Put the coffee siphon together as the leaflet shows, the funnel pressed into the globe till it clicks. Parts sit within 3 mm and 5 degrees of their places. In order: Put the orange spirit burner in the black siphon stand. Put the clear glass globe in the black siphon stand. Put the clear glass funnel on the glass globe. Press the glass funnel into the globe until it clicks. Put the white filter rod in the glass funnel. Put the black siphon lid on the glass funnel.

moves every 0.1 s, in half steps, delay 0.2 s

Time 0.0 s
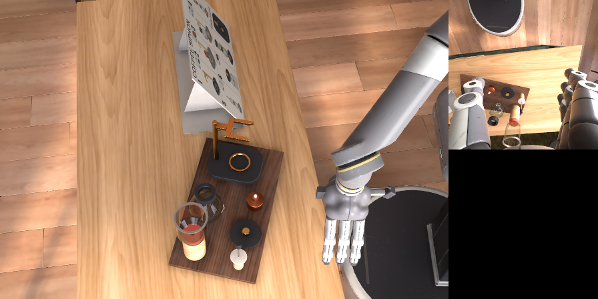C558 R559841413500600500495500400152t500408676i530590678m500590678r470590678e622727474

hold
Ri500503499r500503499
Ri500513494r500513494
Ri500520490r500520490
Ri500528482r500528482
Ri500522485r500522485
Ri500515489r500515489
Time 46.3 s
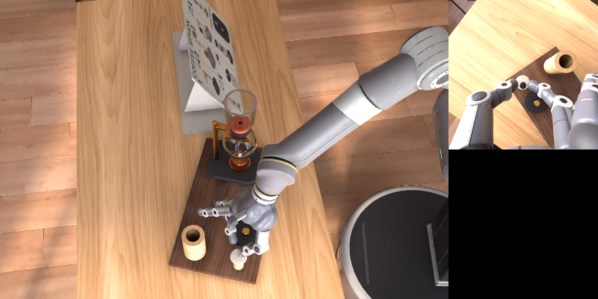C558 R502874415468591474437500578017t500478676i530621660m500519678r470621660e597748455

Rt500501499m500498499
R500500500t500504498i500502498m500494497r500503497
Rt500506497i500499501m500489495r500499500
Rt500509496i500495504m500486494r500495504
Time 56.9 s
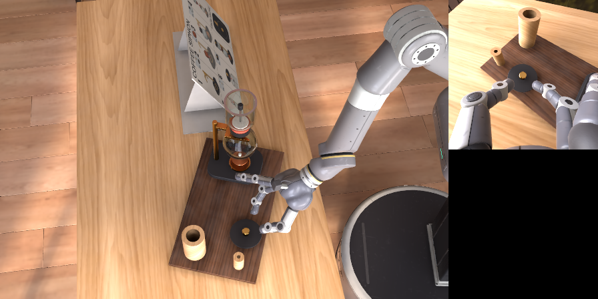C558 R516892441434571475464500593036t500470676i530625657m500529678r470625657e591749470

R472530488t500503499i500499501m500496499r500499501
R479522493t500502500i500500499m500498500r500500499
R489512496t500503499i500499500m500496499r500499501
Rt500499501i500500499m500501501r500501499
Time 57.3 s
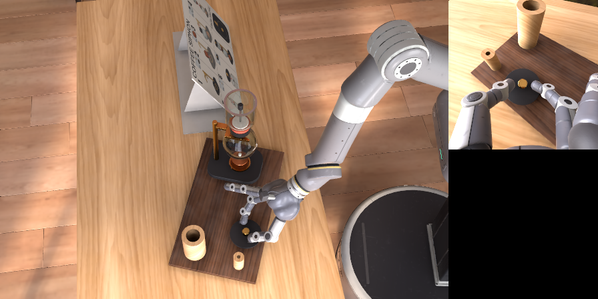C558 R509900438434571475464500593032t500471675i530625657m500526677r470624657e584757468

Rt500503499i500502498m500496499r500499501
Rt500505499i500499501m500492498r500493506
Rt500509498i500495504m500487496r500493506
Rt500508498i500493505m500489497r500492506
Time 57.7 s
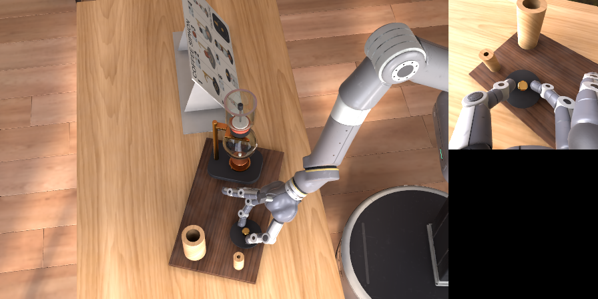C558 R508901437434571474464500593028t500473675i530619662m500524677r470624658e583759468

Rt500506499i500493505r500492506
Rt500504499i500496503m500496499r500492506
Rt500504499i500499500m500495499r500492505
Rt500505499i500501499r500492505
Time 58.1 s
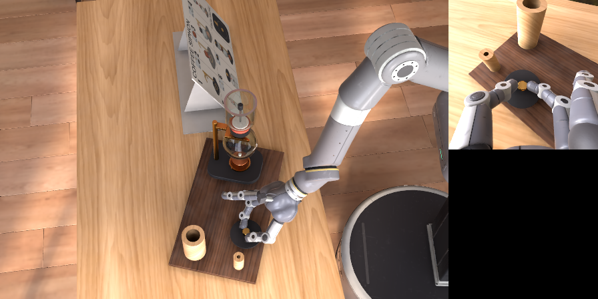C558 R508901437434571475464500593017t500477674i530608670m500517676r470614665e583759468

Rm500494499r500492505
Rt500506499i500495503m500492498r500492505
R500498500t500507498m500490497r500492505
R500482500500498500500r500492504
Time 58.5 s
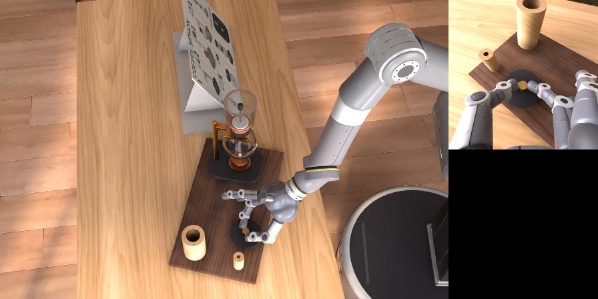C558 R508901438434571475464500593017t500478675i530608670m500518676r470607670e583759468

R498460498t500508498i500497501m500488496
R488434500500494500500i500498501r500496502
R478416499500486500500i500498501r500496502e537448543
R468408503498482498500t500509497i500496502e538450563
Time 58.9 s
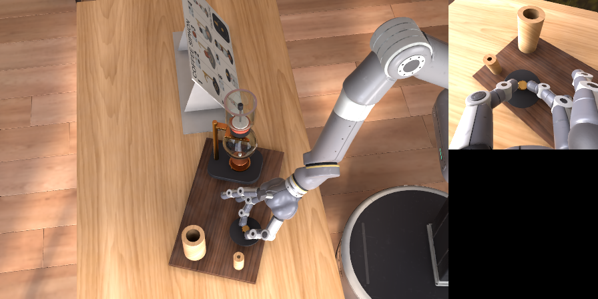C558 R508895437434571474463500593016t500478675i530602673m500517677r470598675e586755469

R464406505498482498500i500497501r500497501e534458578
R467408509500484500500e531466584
R469410511500486500500i500498501e527474587
R474418512500488500500i500497501m500487495e525484585
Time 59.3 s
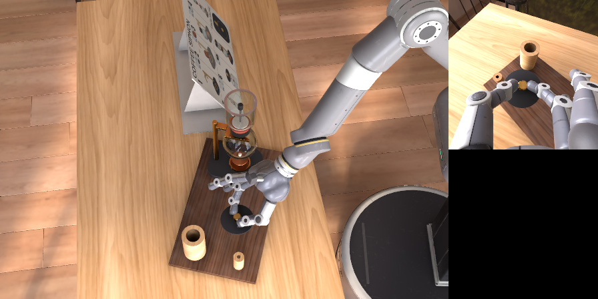C558 R501875437438571466452500588016t500478675i530598675m500517677r470595676e594745480

R476426514500492500500
R480430515498494500500
R483424519
R484414527
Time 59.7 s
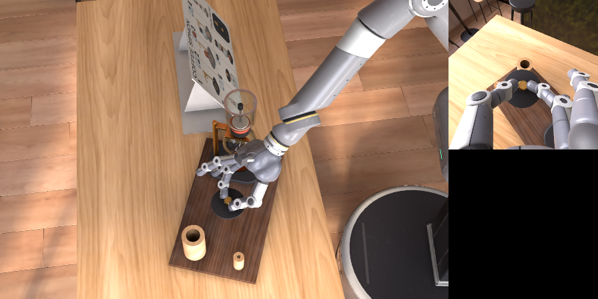C558 R496857440441571462446499584016t500478675i530595676m500517677r470594676e600740497

R487410532500500500500
R490410538500506500500
R496412543498512500500
R503414548498516500500
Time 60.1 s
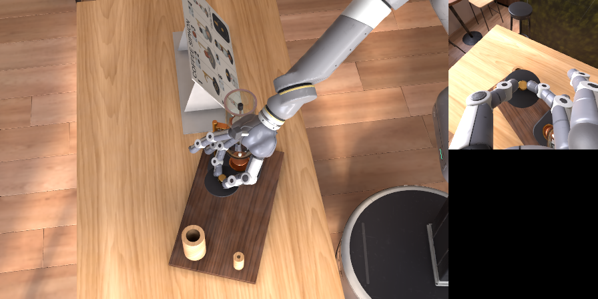C558 R493839447440571463446499584016t500478675i530595676m500517677r470594676e607739514

R511420559500520500500
R515430569500524500500
R520446576500528498500e566466484
R525462583500530498500
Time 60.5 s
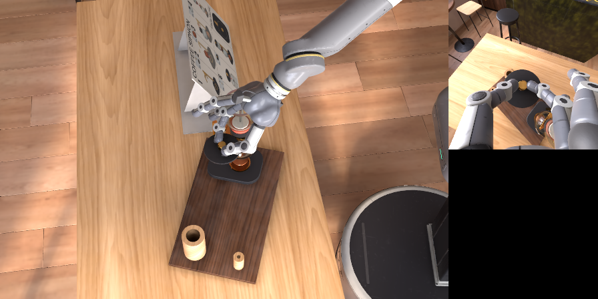C558 R494820459435571471458499591016t500478675i530595676m500517677r470594676e620733516

R528486591500528500500
R532506590500528500500
R531520580500526500500
R526524565500520500500
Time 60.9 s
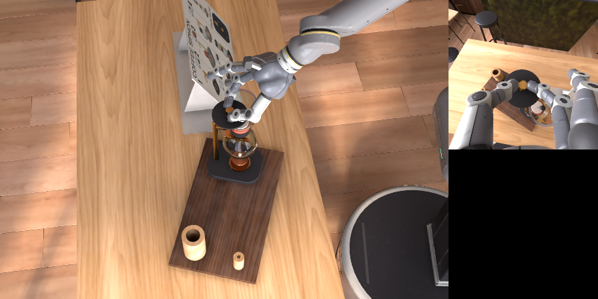C558 R500814478431571485479500598016t500478675i530595676m500517677r470594676e634726511

R519522546500514500500
R513516530500508500500
R508510515500504500500
R506506511502504500500
